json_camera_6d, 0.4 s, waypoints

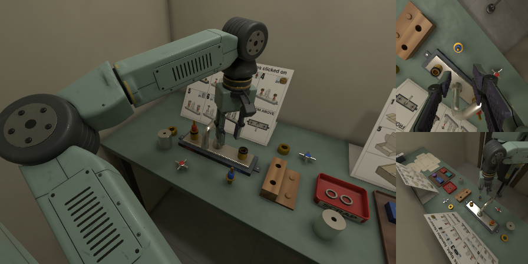R 86 6 521, -1 77 64, -97 15 -19, 37. Base. Head 31 40. Camera 523, 0 -77 -64
{"arm": {"position": [0.086, 0.006, 0.521], "rotation": [0.238, 0.626, -0.743, -0.971, 0.146, -0.188], "gripper": 0.037}, "base": [0.000, 0.000, 0.000], "head": [0.544, 0.691]}

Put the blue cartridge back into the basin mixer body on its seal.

{"arm": {"position": [0.105, 0.097, 0.557], "rotation": [0.237, 0.619, -0.749, -0.971, 0.149, -0.184], "gripper": 0.037}, "base": [0.000, 0.000, 0.000], "head": [0.543, 0.691]}
